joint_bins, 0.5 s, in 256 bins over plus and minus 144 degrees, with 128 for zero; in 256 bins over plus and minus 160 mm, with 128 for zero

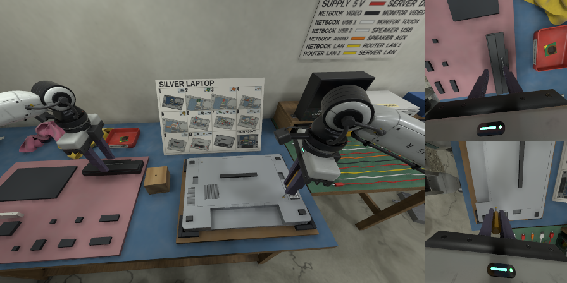R joints 66 53 -61 124 -97 106 166, 373 -222 933, 0 0 -100, 99 -17 0, 17. L joints 93 61 -101 89 -88 82 -58, 489 377 892, 0 0 -100, 100 5 0, 43. Torso joints 363. Base. Head 0 45. Camera 150 0 1335, 71 0 -71, 0 -100 0

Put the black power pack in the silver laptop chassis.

128 128 128 128 128 128 128 0 127 128 126 127 127 125 128 80 129 128 128 128 128 128
